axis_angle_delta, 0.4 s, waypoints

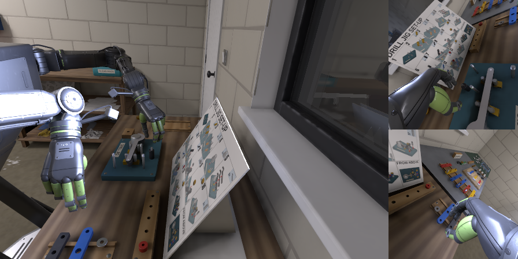R 412 -325 109, -1 0 -100, 28 -96 0, 30, tips 15 25 124, 24 69 125, 6 70 125, -10 40 67, -22 39 59. L 533 11 96, 3 -2 -100, -72 69 -4, 41, tips 15 -19 125, 24 -75 125, 6 -75 125, -10 -41 64, -22 -40 58. Base. Camera 638 -717 478, 7 90 -43, 100 -5 6

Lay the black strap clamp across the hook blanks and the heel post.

right position: -0.9 -1.8 -0.7; rotation: -0.02 0.00 -1.00 25.0; gripper: 2.9; thumb: 0.0 0.0 0.0; index: 0.0 0.0 0.0; middle: 0.0 0.0 0.0; ring: 0.0 0.0 0.0; little: 0.0 0.0 -0.1
left position: -1.7 9.6 1.3; rotation: 0.01 0.03 1.00 22.4; gripper: 4.1; thumb: 0.0 0.0 0.0; index: 0.0 0.0 0.0; middle: 0.0 -0.1 0.0; ring: 0.0 0.0 0.2; little: 0.0 0.0 0.1
base: 0.0 0.0 0.0
